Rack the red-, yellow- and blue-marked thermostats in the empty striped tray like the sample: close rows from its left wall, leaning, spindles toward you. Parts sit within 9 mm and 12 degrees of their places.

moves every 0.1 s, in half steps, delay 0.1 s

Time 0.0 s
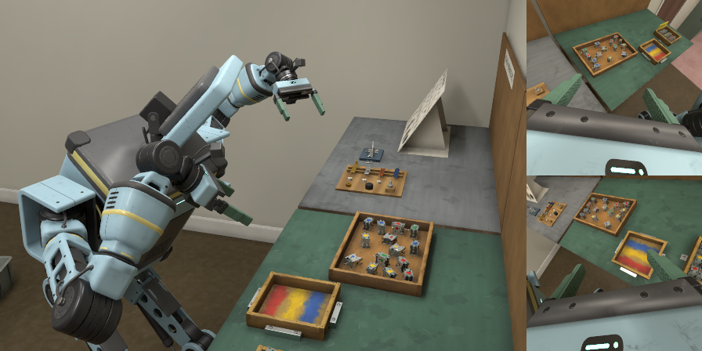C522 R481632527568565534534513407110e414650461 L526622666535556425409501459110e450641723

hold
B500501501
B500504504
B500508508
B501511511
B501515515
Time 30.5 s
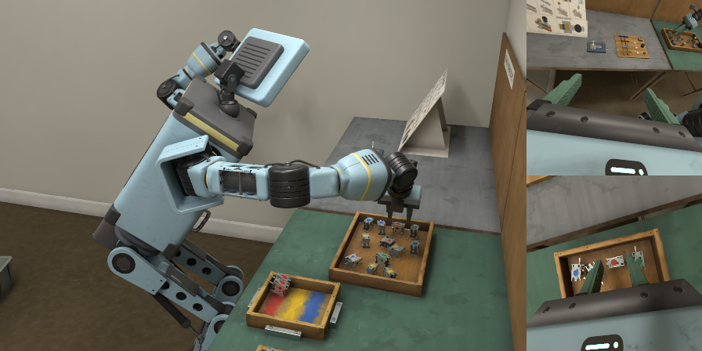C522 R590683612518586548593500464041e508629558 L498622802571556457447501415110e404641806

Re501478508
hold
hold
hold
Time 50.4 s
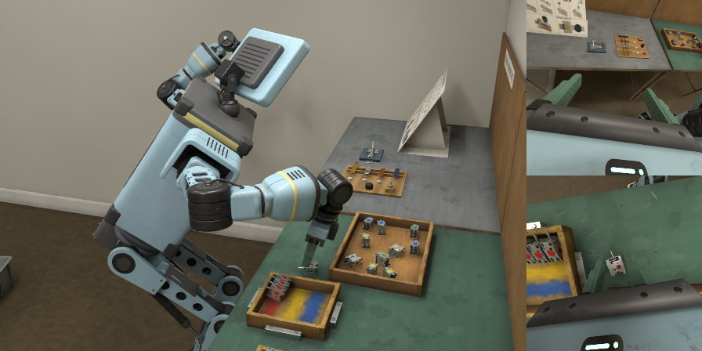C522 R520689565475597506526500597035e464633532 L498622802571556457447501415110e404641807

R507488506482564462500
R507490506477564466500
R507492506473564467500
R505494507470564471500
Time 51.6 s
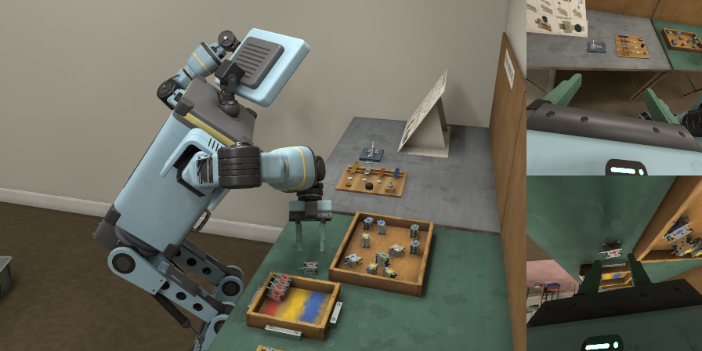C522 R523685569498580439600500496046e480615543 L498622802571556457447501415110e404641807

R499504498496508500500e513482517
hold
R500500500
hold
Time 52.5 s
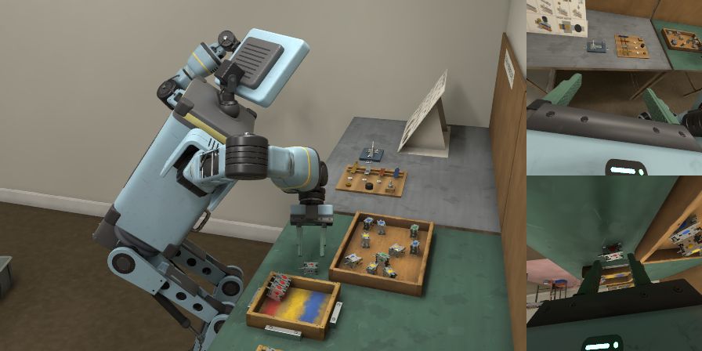C522 R523688568495577437600500492046e484611547 L498622802571556457447501415110e404641807

R500526494
R499512498500500500483
R500504500
hold
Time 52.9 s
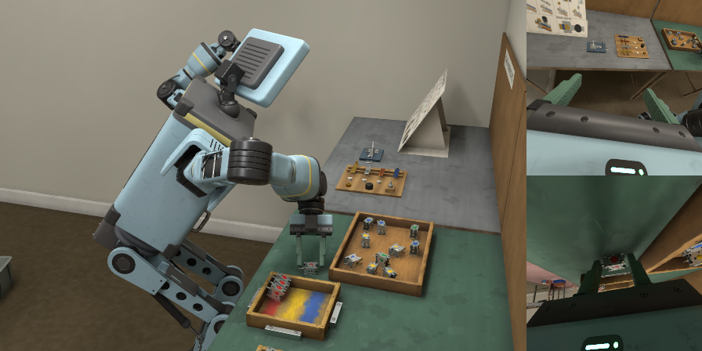C522 R523694566495577437600500493037e486613547 L498622802571556457447501415110e404641807

hold
R500496500
R500476500
R499456498502500499490
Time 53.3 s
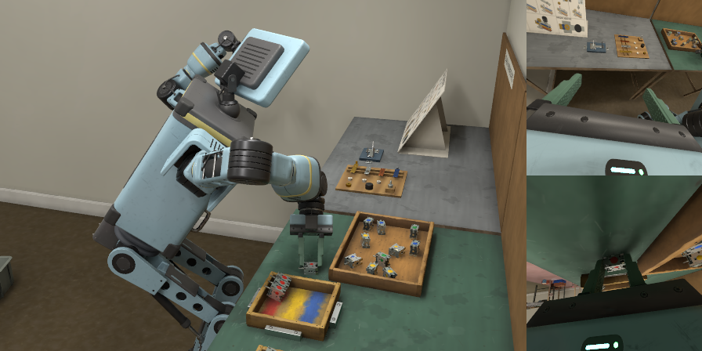C522 R523694566495577437600500493035e485613547 L498622802571556457447501415110e404641807

R493452488512504504500
R488456474524512508500
R482464458540520511500e412536451
R477468444554524512500e402546453
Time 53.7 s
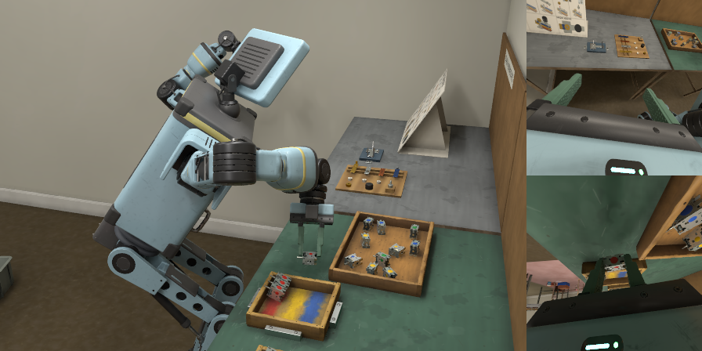C522 R521683562489585449599505487035e470616539 L498622802571556457447501415110e404641807

R473472439562524511500e409570457
R475478443560524508500e431594464
R483488459543516506500e462578478
R490496478520508503500
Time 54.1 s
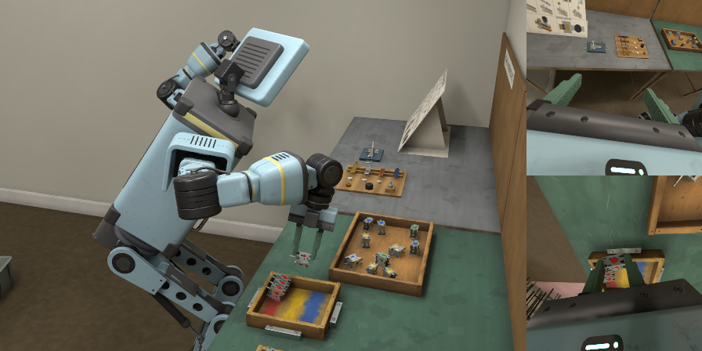C522 R516678551478597489595519476035e456630532 L498622802571556457447501415110e404641807

R494496489510506503500
R496496489509506501500
R495498487511506500500
R495498487513504500500e495528498
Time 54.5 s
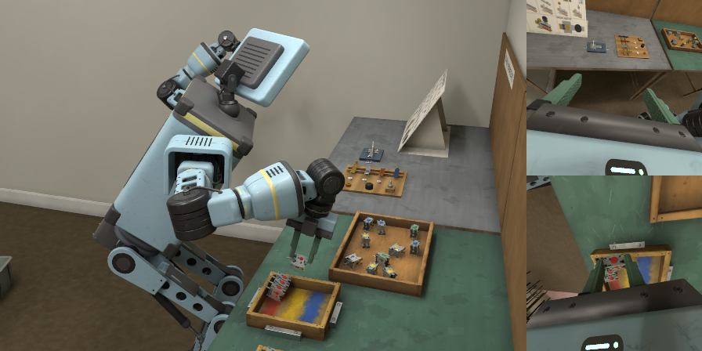C522 R515677547476597503593524473035e453638530 L498622802571556457447501415110e404641807

R494498489511504500500e493516498 Le500500500
R495496491511504500500e491506499
R497496491511504502500e487490500
R496496489511504500500
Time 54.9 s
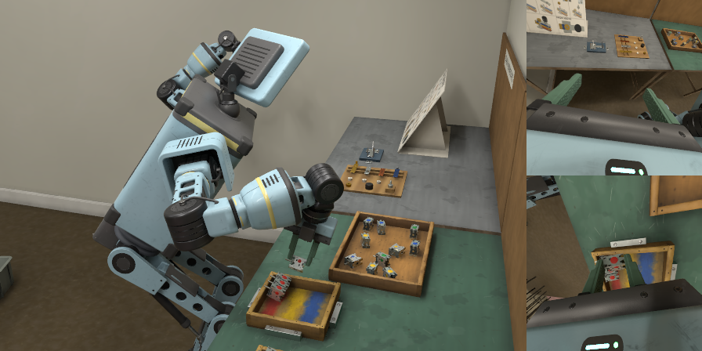C522 R513677545476596513592527473035e452643530 L498622802571556457447501415110e404641807

R491498482519508499500
R482492464542516497500e462442507
R474492446557524494500e467440510
R473494438562528490500e477460508
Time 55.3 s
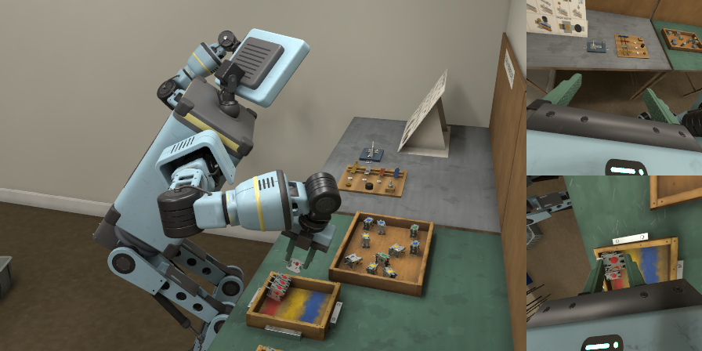C522 R510675539479590539590533471035e445631531 L498622802571556457447501415110e404641807

R472498440560526489500e492498501
R474500448553522487500
R477506461541516489500
R484510478525510493500
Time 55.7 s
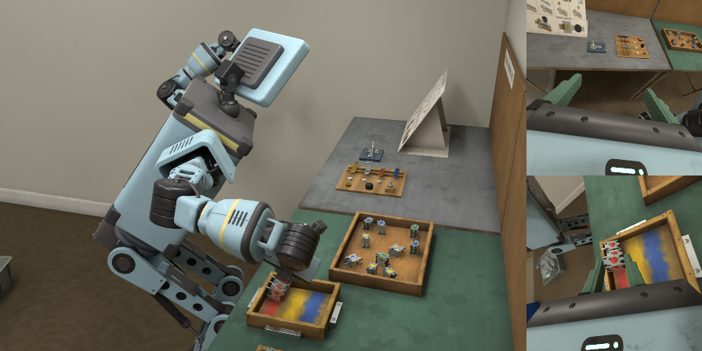C522 R504675526498566575587537469035e444633531 L498622802571556457447501415110e404641807

R490510491514506497500
R495506498
R497504499
hold
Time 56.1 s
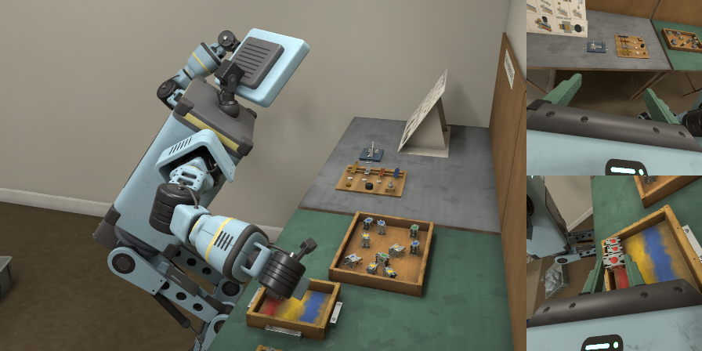C522 R502677524503559581587538469035e444634531 L498622802571556457447501415110e404641807

R500502500
hold
hold
R495514504502500499500
R491528510
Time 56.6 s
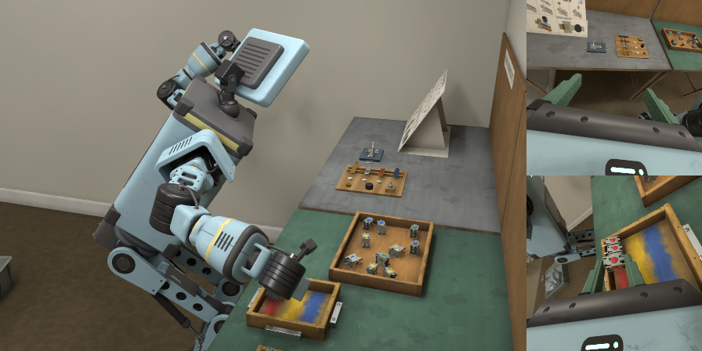C522 R502678524503559581587538469035e444634531 L498622802571556457447501415110e404641807

R486534509
R486536507
R488532507
R492526507
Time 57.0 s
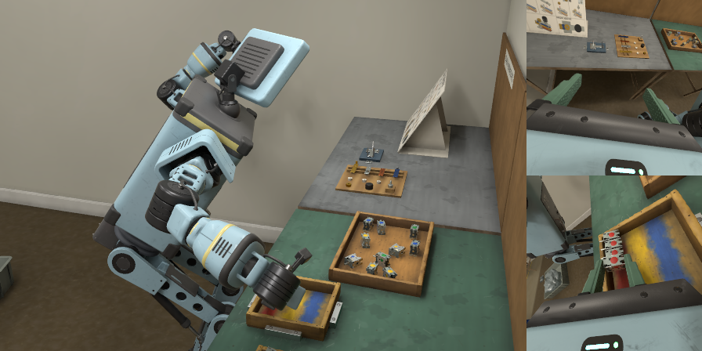C522 R499684526503558581587538470035e443633531 L498622802571556457447501415110e404641807

R494518507
R498510505500500500510
R499504503500500500506
hold
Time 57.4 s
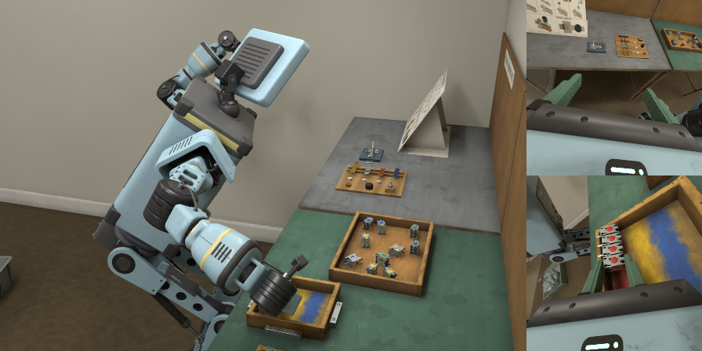C522 R498688527503558581587538470042e442632531 L498622802571556457447501415110e404641807

hold
R501496497
R508482497
R518466498500502500500
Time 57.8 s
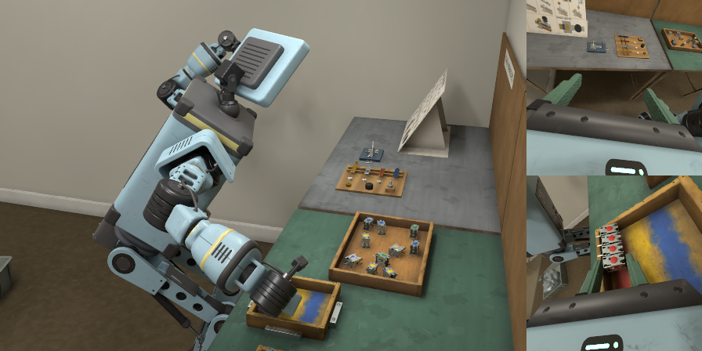C522 R498688527503558581587538470041e442632531 L498622802571556457447501415110e404641807

R540462504495510498500
R563466515490518495500
R586470526485528493500
R602476533480538492505
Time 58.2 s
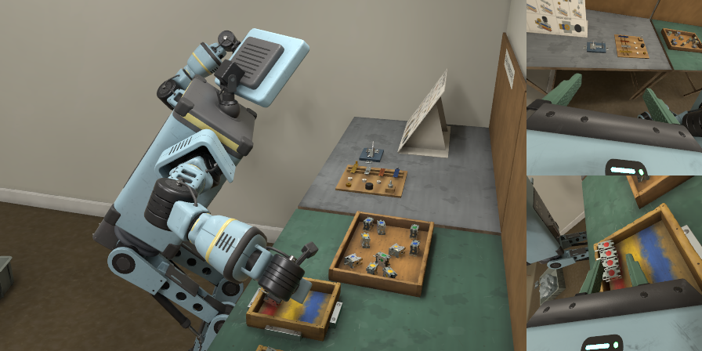C522 R507681528509561579586535462041e442631532 L498622802571556457447501415110e404641807

R610480538478542493500
R613486540477542496500
R613492540475542496500
R610496538476542498500
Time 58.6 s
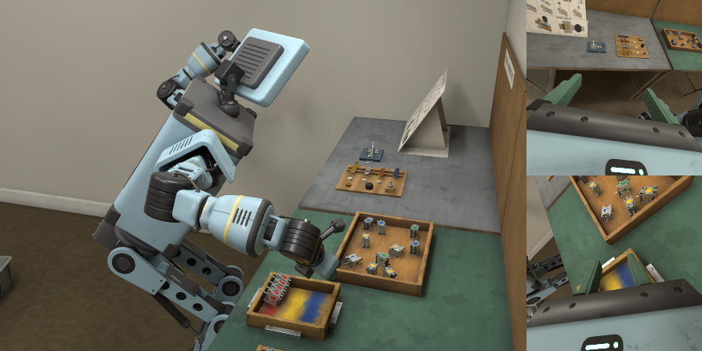C522 R530677536533572561572523434046e442627532 L498622802571556457447501415110e404641807

R592500535480536499500e531504497
R572502529485528499500e531508497
R565504521485526501500
R563506520485526501500
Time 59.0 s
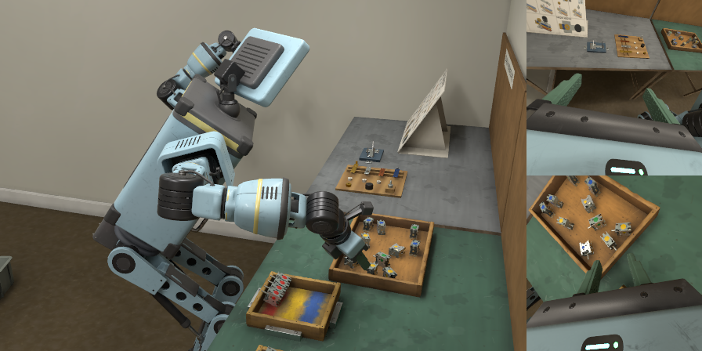C522 R551676544546580539552511415046e449627532 L498622802571556457447501415110e404641807

R563508521486524503500
R562512524486522503500
R547516519490518502500e551460524
R529514510494512500500e533480515
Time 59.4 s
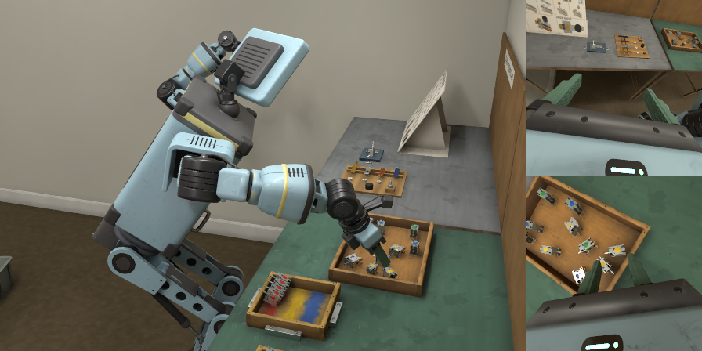C522 R564678549550584521536502407046e461617537 L498622802571556457447501415110e404641807

R514512503e518490508
R504506500
hold
R499502498
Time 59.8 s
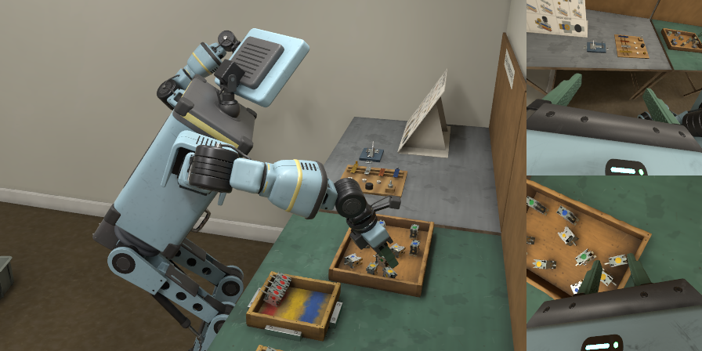C522 R569681550551585516531500405046e466614539 L498622802571556457447501415110e404641807

R500502500
hold
hold
R502512499501500502466
R505522496
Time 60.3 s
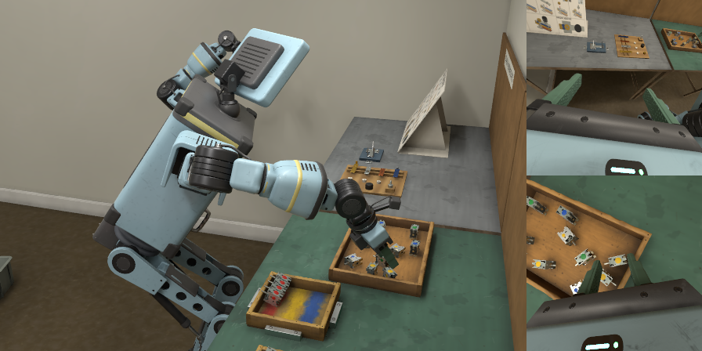C522 R569681550551584516531500405046e466614539 L498622802571556457447501415110e404641807

R507526495
R506524498498498501500
R504518499
R502514499
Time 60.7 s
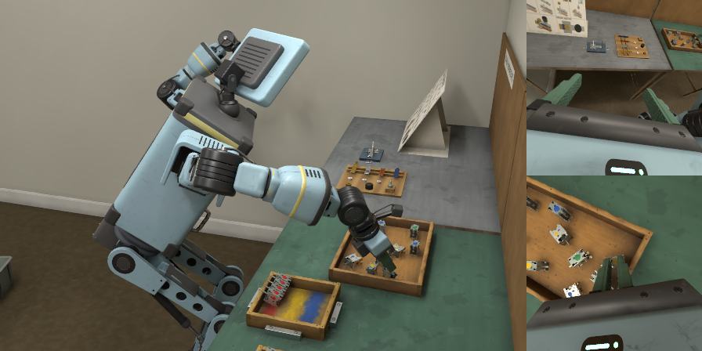C522 R570686550550585516531500405012e469616539 L498622802571556457447501415110e404641807

R500510500
R501512502
R504512505
R507512508
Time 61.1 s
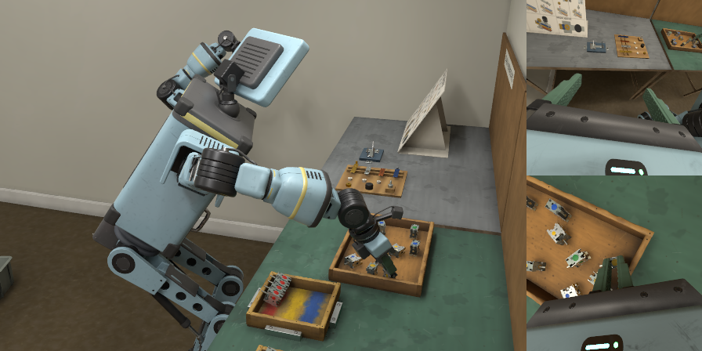C522 R570687550550585516532499405012e469616539 L498622802571556457447501415110e404641807

R510512509
R510512509
R512512510
R510510509
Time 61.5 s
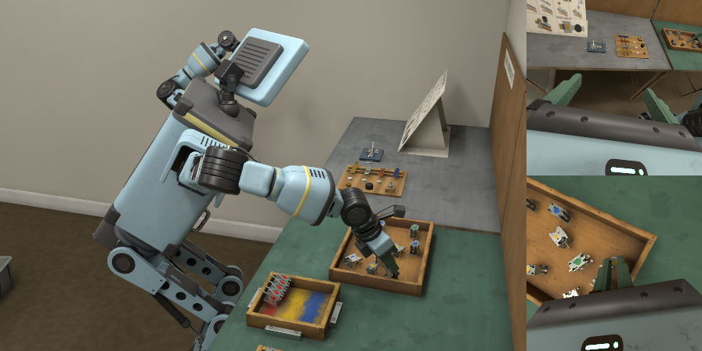C522 R572687551550585516532499405012e471615540 L498622802571556457447501415110e404641807

R507504506
R501496502502500499534
R495484498504500492500
R490476495505500485500
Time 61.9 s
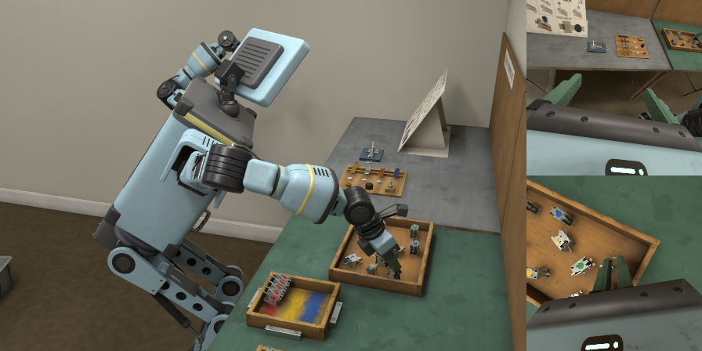C522 R574686553551584517532500405025e471615540 L498622802571556457447501415110e404641807

R490478497505500485500
R494488500503500490500
R498494501
R499496498
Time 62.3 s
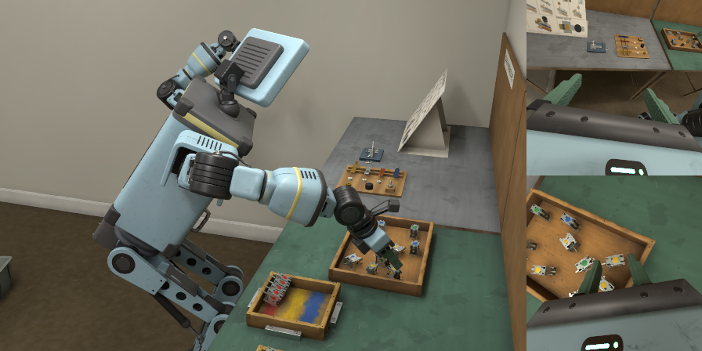C522 R572683552558579519531500405046e466617537 L498622802571556457447501415110e404641807

R499498498
hold
hold
R503516501501500497500
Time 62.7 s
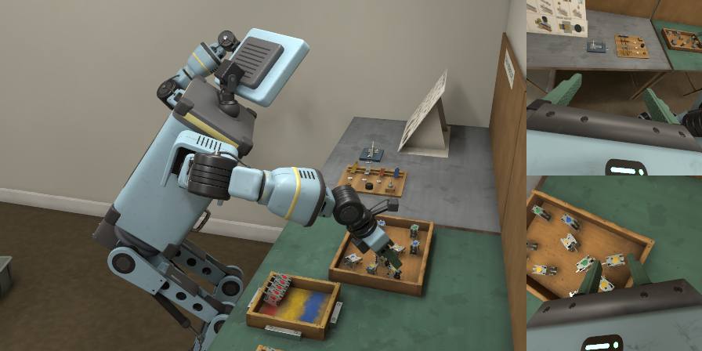C522 R572682552558579519531500405046e465618537 L498622802571556457447501415110e404641807

R507532502
R508538504
R508534504
R505522502
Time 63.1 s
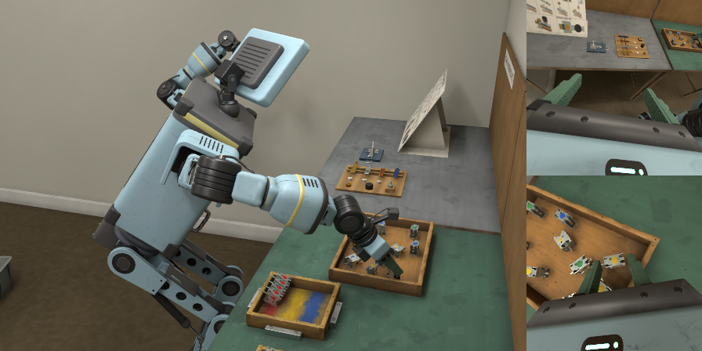C522 R573689552559578519532500405046e467619537 L498622802571556457447501415110e404641807

R502510499500500500483
R502504499
hold
hold
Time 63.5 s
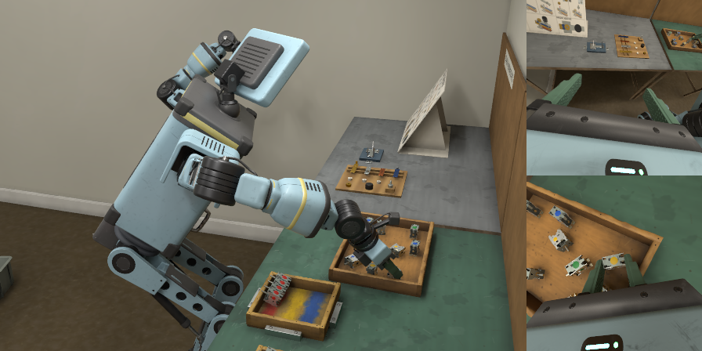C522 R574691552559578519532500405035e469620537 L498622802571556457447501415110e404641807

R500496500
R498476501
R496454500502498499490
R479448495504490500500
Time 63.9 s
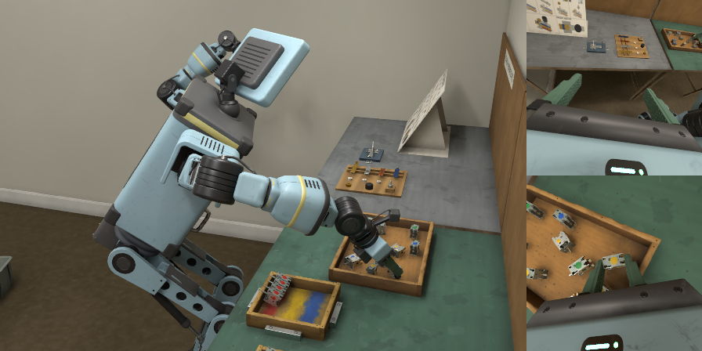C522 R573687553559578520532500405035e468620537 L498622802571556457447501415110e404641807

R457456486508478504500
R427464476514464508500
R404470469519452510500
R391478470521444511500
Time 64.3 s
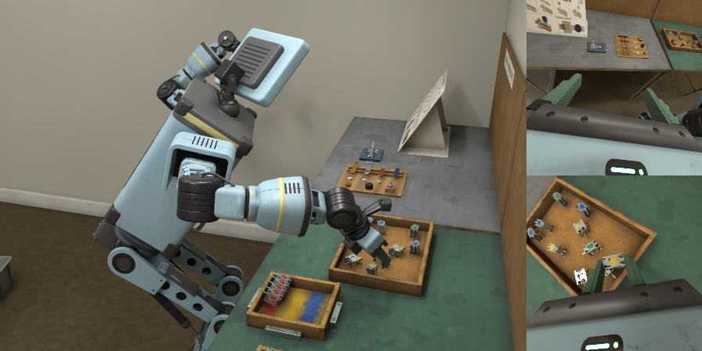C522 R561678548550578537550509414035e458628532 L498622802571556457447501415110e404641807

R389486470518444515500
R386494469516444520500
R384500468514444520500e501506497
R390504472511448519500e500508500
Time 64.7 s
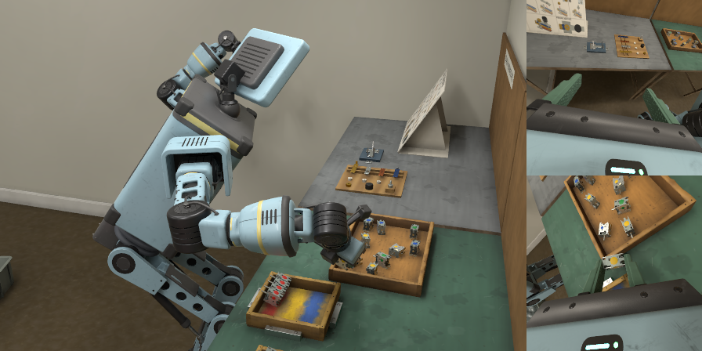C522 R537675542520575563578527443035e453644530 L498622802571556457447501415110e404641807

R404512476509456518500
R432514484505470513500
R461514493503484508500e499524498
R480512497
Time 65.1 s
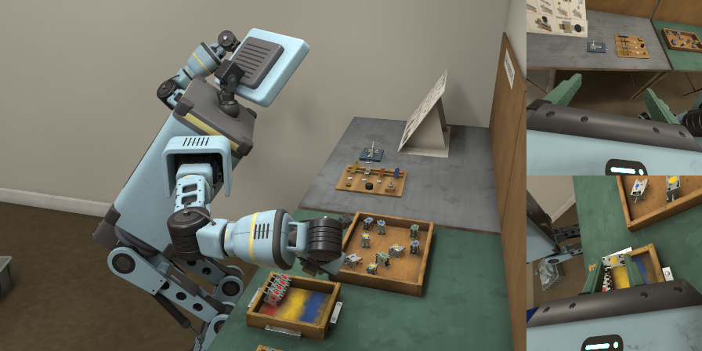C522 R520677538494572570587538468035e453648530 L498622802571556457447501415110e404641807

R491508499499498503500
hold
hold
hold
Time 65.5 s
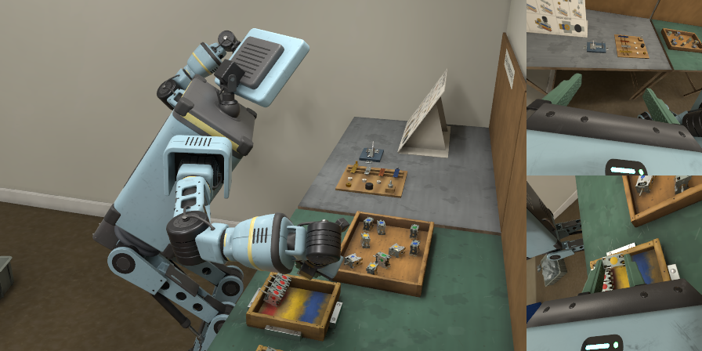C522 R518678537492572569587539470035e453651530 L498622802571556457447501415110e404641807

R494512502501500502500e494508500
R491524503e492522501
R487532505e488536502
R485534506e486538503
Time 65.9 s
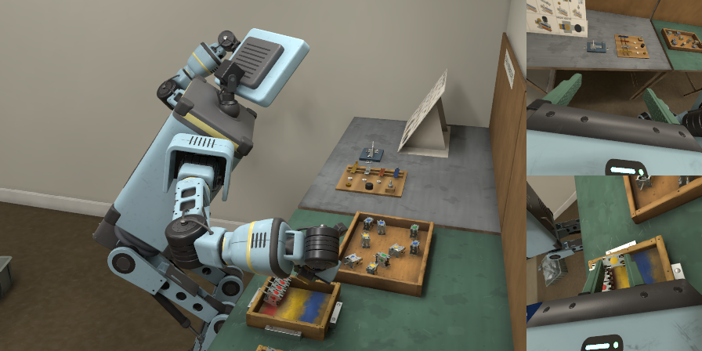C522 R517682538491571569587540470035e452654530 L498622802571556457447501415110e404641807

R486534507e484532504
R490526508e486520503
R493516505e492508501
R497510503500500500510e496500500
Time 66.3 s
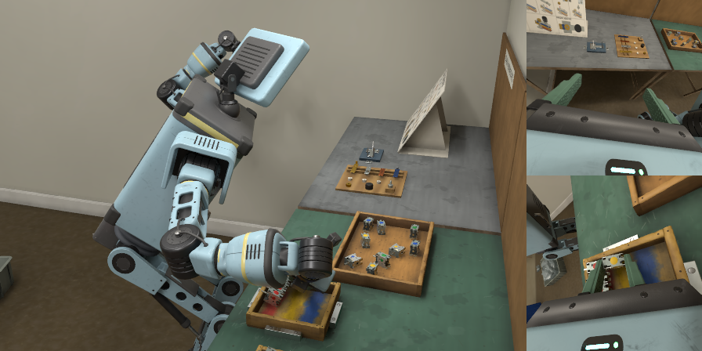C522 R514688539491571569587540470035e449660531 L498622802571556457447501415110e404641807

R501504502500500500506e496494500
hold
R500500500
R500498500
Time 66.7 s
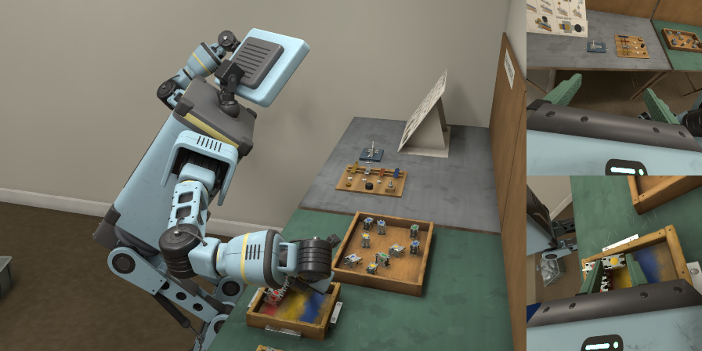C522 R514689540491571569587540470041e448660531 L498622802571556457447501415110e404641807

R506482498
R516466498500502500500
R527464509500510496500
R536468527500520494500
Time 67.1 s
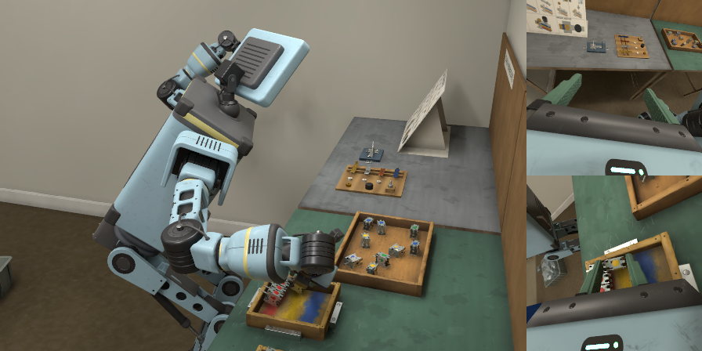C522 R516684540492572569586540469041e449657530 L498622802571556457447501415110e404641807

R551474552498534490500
R563478568494546485505
R567484578494552483500
R568486581494554483500
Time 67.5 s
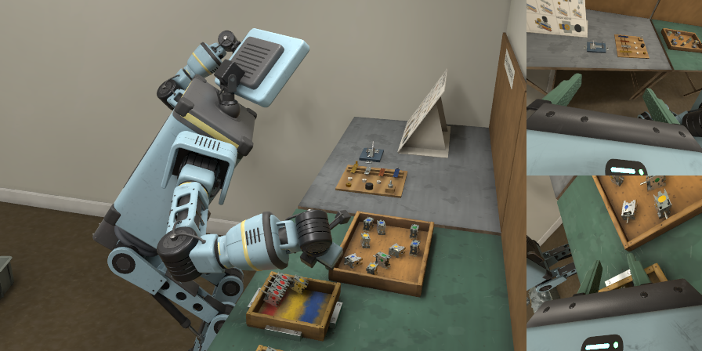C522 R528679552518573566577531444046e447662531 L498622802571556457447501415110e404641807

R569490583492554484500
R569494583490554484500
R566498580489552487500
R562500577488550490500
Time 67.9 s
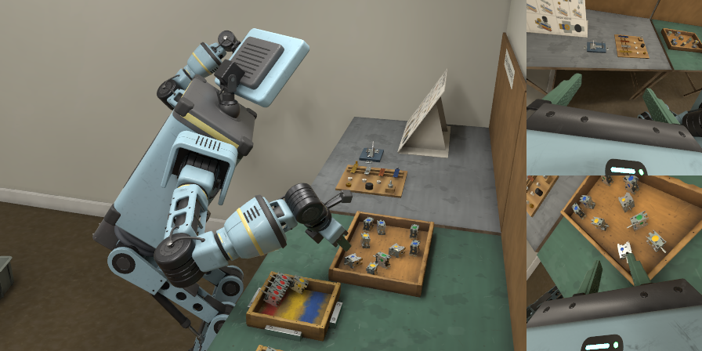C522 R543677570550574546551518416046e445667532 L498622802571556457447501415110e404641807

R555502569488544491500
R548504561490538491500
R543506554489536493500e565364508
R543512552490534495500e587364528
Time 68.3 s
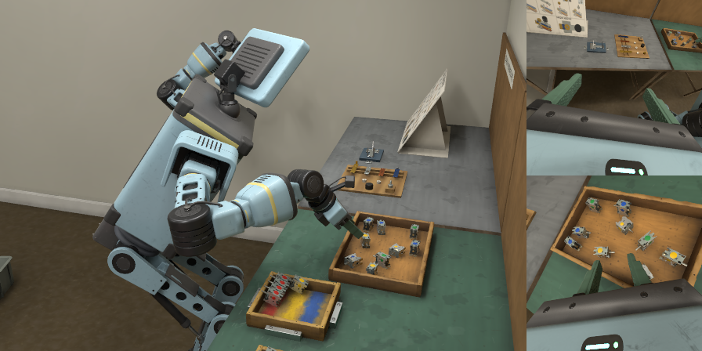C522 R555678585565573521523507403046e453646530 L498622802571556457447501415110e404641807

R543516554490532495500e604382545
R534516541492524496500
R519512523497514499500
R509508507
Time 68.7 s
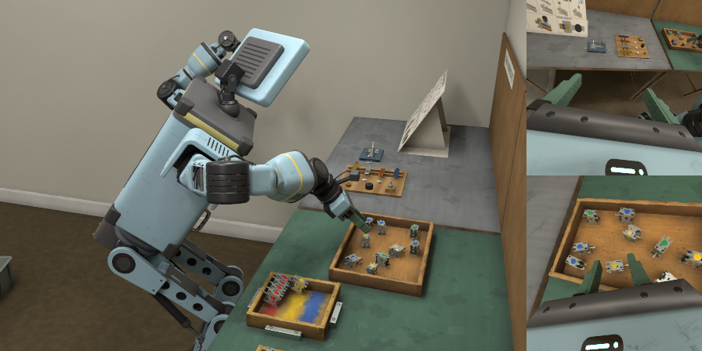C522 R563681595570572502503500400046e473621538 L498622802571556457447501415110e404641807

R503506501
hold
hold
hold
R504516500499500498500
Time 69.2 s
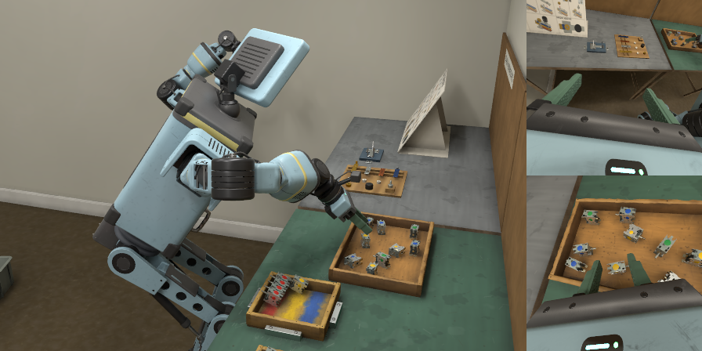C522 R564682595570572501501500400046e476620539 L498622802571556457447501415110e404641807

R511532502
R513538501
R509534501
R504524500
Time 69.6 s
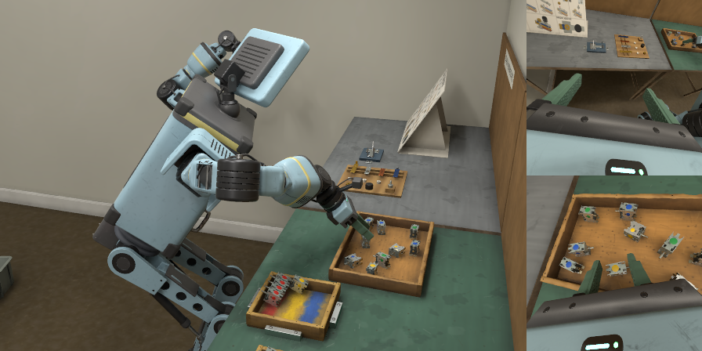C522 R566688596570571501502500400046e480622540 L498622802571556457447501415110e404641807

R504512499500500500483
hold
R500500500
hold
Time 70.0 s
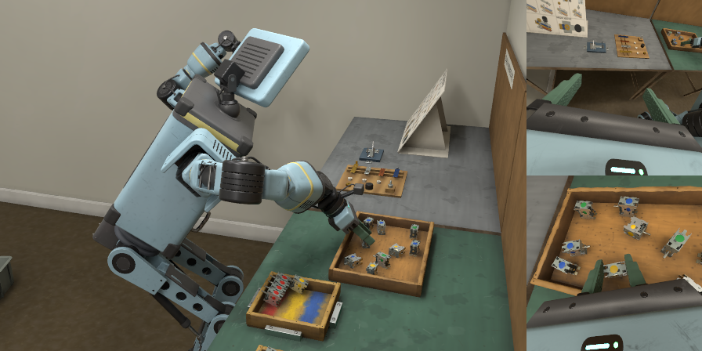C522 R566691595570571501502500400036e481623540 L498622802571556457447501415110e404641807

R498496501
R498476501
R497456499500502500490
R488454485498512501500
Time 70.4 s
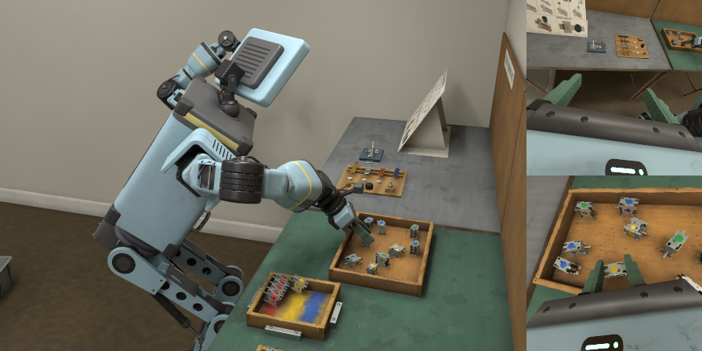C522 R566689596570571501502500400035e480622540 L498622802571556457447501415110e404641807

R477462468494526500500
R463468445490544502500
R450474429488558502500
R443480421487566505500
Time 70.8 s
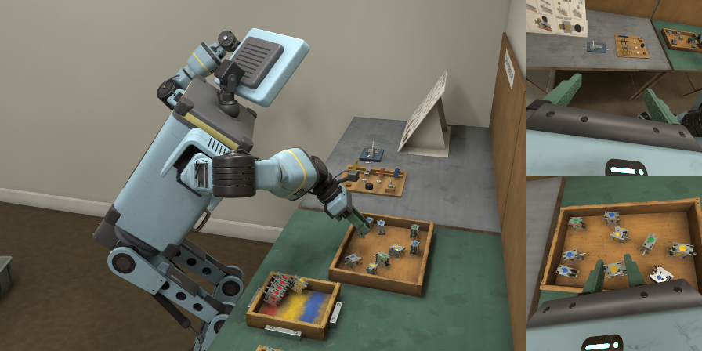C522 R561680589568571484482495402035e476618540 L498622802571556457447501415110e404641807

R442484417486568507500
R441488415486570509500
R439492416489570510500
R439492416490570512500
